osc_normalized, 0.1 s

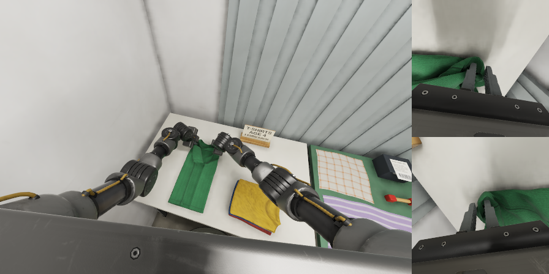R 629 -10 35, 45 9 -89, -89 18 -43, 18. L 656 124 34, 38 -22 -90, 89 -18 42, 18. Base. Head 6 54. Camera 122 8 821, 59 6 -81, 10 -99 0

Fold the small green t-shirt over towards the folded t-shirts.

[0.000, 0.000, 0.000, 0.000, 0.000, 0.000, 0.68, 0.000, 0.000, 0.000, 0.000, 0.000, 0.000, 0.67, 0.026, 0.000, -0.002, 0.000, 0.000]
